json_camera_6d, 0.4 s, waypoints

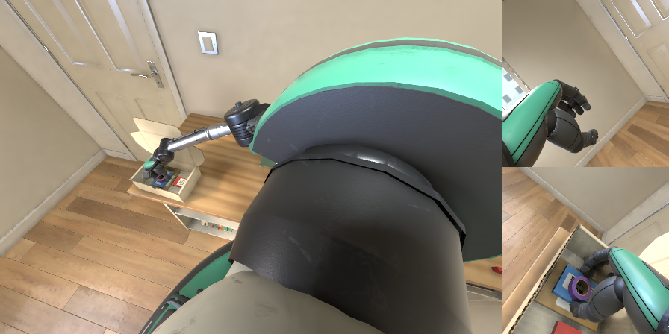R -401 43 745, -2 61 79, -95 -25 17, 52, tips 15 13 125, 24 81 126, 6 80 125, -10 41 65, -21 39 59. L -575 281 333, -49 13 86, 57 79 21, 34, tips 15 -22 124, 21 -71 125, 4 -72 125, -12 -72 122, -27 -74 109. Base. Head -58 52. Camera 1457, 1 -61 -79
{"right": {"position": [-0.401, 0.043, 0.745], "rotation": [-0.298, 0.753, -0.587, -0.954, -0.249, 0.165], "gripper": 0.052, "thumb": [0.015, 0.013, 0.125], "index": [0.024, 0.081, 0.126], "middle": [0.006, 0.080, 0.125], "ring": [-0.010, 0.041, 0.065], "little": [-0.021, 0.039, 0.059]}, "left": {"position": [-0.575, 0.281, 0.333], "rotation": [0.656, -0.593, 0.466, 0.570, 0.795, 0.209], "gripper": 0.034, "thumb": [0.015, -0.022, 0.124], "index": [0.021, -0.071, 0.125], "middle": [0.004, -0.072, 0.125], "ring": [-0.012, -0.072, 0.122], "little": [-0.027, -0.074, 0.109]}, "base": [0.000, 0.000, 0.000], "head": [-1.012, 0.907]}

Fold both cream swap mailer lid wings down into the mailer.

{"right": {"position": [-0.401, 0.028, 0.724], "rotation": [-0.298, 0.753, -0.587, -0.954, -0.248, 0.165], "gripper": 0.052, "thumb": [0.015, 0.014, 0.125], "index": [0.024, 0.080, 0.125], "middle": [0.006, 0.080, 0.125], "ring": [-0.010, 0.040, 0.065], "little": [-0.021, 0.039, 0.060]}, "left": {"position": [-0.575, 0.281, 0.333], "rotation": [0.656, -0.593, 0.466, 0.570, 0.795, 0.209], "gripper": 0.034, "thumb": [0.014, -0.022, 0.124], "index": [0.021, -0.071, 0.125], "middle": [0.004, -0.072, 0.125], "ring": [-0.012, -0.072, 0.121], "little": [-0.028, -0.074, 0.109]}, "base": [0.000, 0.000, 0.000], "head": [-1.011, 0.907]}
